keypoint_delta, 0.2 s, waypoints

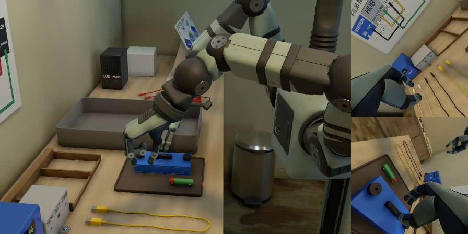R -23 547 1046, -29 96 4, -24 -3 -97, 28, tips 12 19 104, 20 59 105, 5 60 105, -8 34 56. L -63 409 715, 0 100 0, 100 0 5, 11, tips 13 -23 104, 13 -56 105, 5 -37 62, -8 -34 56. Base. Camera 630, 0 40 92, 100 -1 0

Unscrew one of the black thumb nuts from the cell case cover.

R505497499530507499492499499t500497500i500503500m500503500r500500499 L501500500504500500495499499t500500500i500499501m500500500r501500500 B500501500
